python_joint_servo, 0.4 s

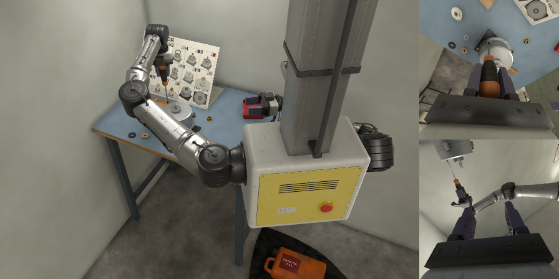R joints 47 27 -56 111 110 -33 -48, 452 63 1008, -3 100 0, -100 -3 0, 56. L joints 100 44 -86 63 91 -102 -164, 636 401 1079, 0 0 -100, -5 -100 0, 29. Torso joints 272. Base. Camera -668 272 1922, 72 -3 -69, -8 -100 -4
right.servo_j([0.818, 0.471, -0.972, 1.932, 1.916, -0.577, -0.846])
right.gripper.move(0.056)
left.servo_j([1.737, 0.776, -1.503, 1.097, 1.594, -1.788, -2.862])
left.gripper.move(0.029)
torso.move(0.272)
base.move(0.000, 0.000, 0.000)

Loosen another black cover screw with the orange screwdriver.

left.servo_j([1.723, 0.783, -1.502, 1.109, 1.591, -1.777, -2.857])
left.gripper.move(0.023)
